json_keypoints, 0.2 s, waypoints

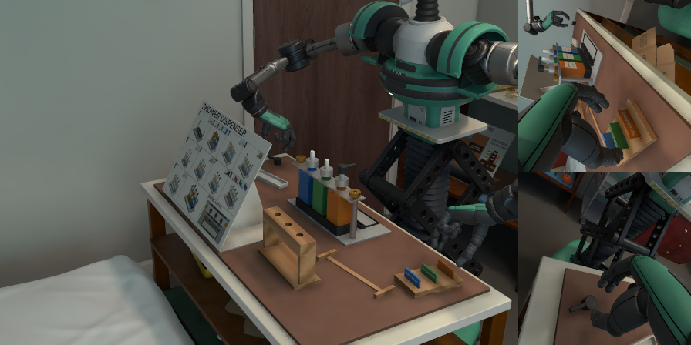R 375 -239 885, 0 0 -100, -92 38 0, 34, tips 15 22 124, 24 71 125, 7 71 125, -10 40 66, -22 39 60. L 366 522 899, 56 -5 -83, 9 100 0, 63, tips 15 -8 124, 24 -86 125, 7 -86 125, -10 -40 66, -21 -39 59. Base. Camera 1292 1424 1627, -42 -82 -40, -89 46 -1
{"right": {"points": [374.7, -238.5, 1004.7, 399.8, -249.0, 884.7, 349.8, -228.2, 884.6], "thumb": [14.7, 22.1, 124.0], "index": [23.7, 71.0, 124.9], "middle": [6.6, 71.5, 125.3], "ring": [-9.9, 40.0, 65.6], "little": [-21.7, 39.3, 59.7]}, "left": {"points": [298.4, 527.4, 998.1, 369.6, 563.1, 899.1, 362.0, 480.0, 899.0], "thumb": [14.9, -7.5, 124.5], "index": [24.1, -85.8, 125.1], "middle": [6.7, -86.1, 125.0], "ring": [-9.6, -40.3, 65.9], "little": [-21.5, -39.4, 59.2]}, "base": [0.0, 0.0, 0.000]}

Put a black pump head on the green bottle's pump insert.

{"right": {"points": [375.5, -237.7, 986.4, 400.9, -247.6, 866.4, 350.3, -228.0, 866.3], "thumb": [14.5, 22.1, 124.0], "index": [23.8, 71.7, 125.0], "middle": [6.5, 72.2, 125.3], "ring": [-10.0, 40.1, 65.8], "little": [-21.4, 39.3, 59.7]}, "left": {"points": [298.5, 527.6, 998.0, 369.7, 563.4, 898.9, 362.1, 480.0, 898.8], "thumb": [15.0, -7.3, 124.4], "index": [24.1, -86.0, 125.1], "middle": [6.6, -86.2, 125.0], "ring": [-9.7, -40.4, 65.2], "little": [-21.2, -39.3, 58.6]}, "base": [0.0, -0.2, 0.000]}
